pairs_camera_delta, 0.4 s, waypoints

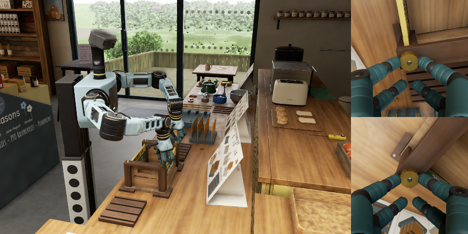R -48 221 1483, 7 92 38, -41 -32 85, 21, tips 18 -18 131, 19 19 131, -19 12 128, -19 -11 128. L 7 131 1729, 3 91 42, -92 -14 37, 21, tips 19 18 131, 19 -19 131, -19 -11 129, -19 11 129. Base. Camera 1676, 0 -94 -35

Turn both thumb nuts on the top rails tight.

R: position x=+1 y=+4 z=-11 rotation rx=-0.2 ry=+36.9 rz=+13.6 grip=-15 thumb thumb_x=+0 thumb_y=+6 thumb_z=-2 index index_x=+0 index_y=-9 index_z=-3 middle middle_x=+0 middle_y=+0 middle_z=+0 ring ring_x=+0 ring_y=+0 ring_z=+0 | L: position x=+9 y=+3 z=-7 rotation rx=-0.1 ry=+36.9 rz=+13.8 grip=-15 thumb thumb_x=+0 thumb_y=-5 thumb_z=-2 index index_x=+0 index_y=+8 index_z=-3 middle middle_x=+0 middle_y=+0 middle_z=+0 ring ring_x=+0 ring_y=+0 ring_z=+0 | base forward=+0 left=+0 turn_left=+0.0
